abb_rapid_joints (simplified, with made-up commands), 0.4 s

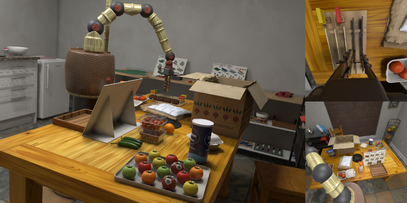R joints -45 43 32 75 -1 30 37, 473 443 897, 0 -1 -100, 15 -99 1, 24. Torso joints 409. Base. Camera 1622 -1582 1302, -52 83 -22, 83 55 11
MoveAbsJ [-45.1,43.4,32.3,74.5,-0.6,30.0,37.3], v10, fine, tool0;
g_MoveTo 23.8;
Set_torso [408.5];
Set_base [0.0,0.0,0.0];

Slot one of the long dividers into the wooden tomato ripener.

MoveAbsJ [-45.3,44.9,32.5,73.5,-0.4,29.2,37.3], v40, fine, tool0;
Set_base [0.0,0.2,0.0];
